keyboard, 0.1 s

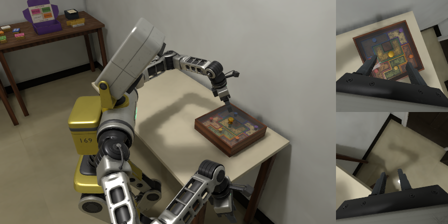R 204 769 457, 41 91 -6, -16 0 -99, 33. L 287 733 1009, 42 91 1, 3 0 -100, 80. Base. Camera 917, 0 61 79, 100 1 0

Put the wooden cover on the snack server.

L> a18 r5
